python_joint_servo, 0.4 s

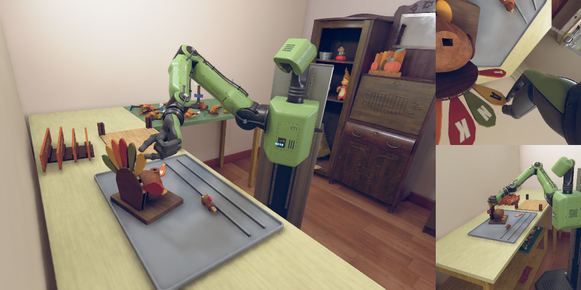R joints -10 128 123 -14 15, 574 -310 222, 94 -31 -11, 23 85 -47, 2, tips 15 35 124, 16 59 126, 6 43 75, -10 40 66. Torso joints 464. Base. Camera 1066 76 495, -87 -33 -37, -38 92 6
arm.servo_j([-0.175, 2.242, 2.152, -0.236, 0.258])
arm.gripper.move(0.002)
arm.move_thumb(0.015, 0.035, 0.124)
arm.move_index(0.016, 0.059, 0.126)
arm.move_middle(0.006, 0.043, 0.075)
arm.move_ring(-0.010, 0.040, 0.066)
torso.move(0.464)
base.move(0.000, 0.000, 0.000)

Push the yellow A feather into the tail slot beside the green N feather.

arm.servo_j([-0.170, 2.306, 2.151, -0.225, 0.326])
arm.gripper.move(0.000)
arm.move_index(0.017, 0.055, 0.125)
arm.move_ring(-0.010, 0.040, 0.067)
